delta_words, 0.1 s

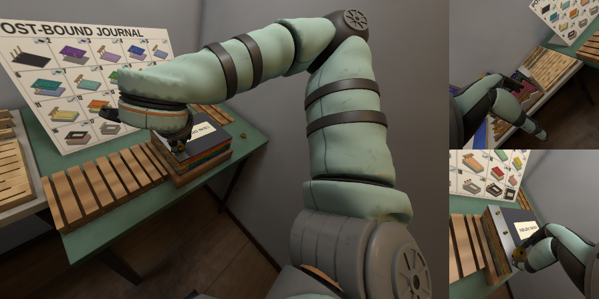R -45 288 278, 0 100 0, 29 0 96, 10, tips 12 24 104, 12 56 105, 5 38 53. L -385 177 -74, 0 100 0, 68 0 -73, 81, tips 13 10 103, 18 -89 104, 3 -90 105. Base. Head -44 32. Camera 410, 16 69 71, 97 -22 0

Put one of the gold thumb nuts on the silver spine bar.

R down 3 near 1 close 10t501514496i502486496m500500500 L right 0 tipaway 0 B500500500
